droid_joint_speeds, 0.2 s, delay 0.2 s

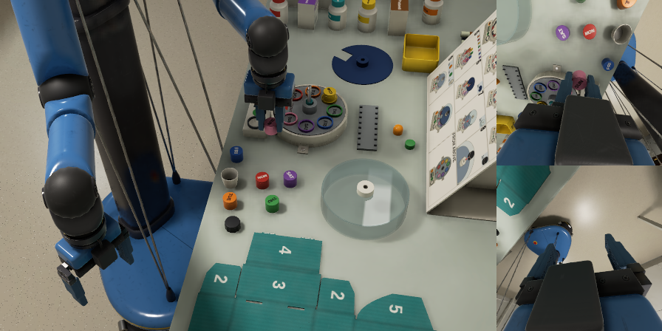R joints 34 8 102 0 -110 -34, 411 -442 144, 0 0 -100, 0 -100 0, 94. L joints -30 -1 107 0 -106 -30, 381 40 113, 1 -1 -100, -87 -50 0, 27. Torso joints 833. Base. Camera 1046 -717 1113, -47 48 -75, 75 66 -5

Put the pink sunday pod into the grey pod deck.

[0.00, 0.01, -0.02, 0.00, 0.01, 0.00, 0.00, 0.46, -0.32, 0.29, 0.00, 0.03, -0.46, 0.76, 0.000, 0.000, 0.000, 0.00]
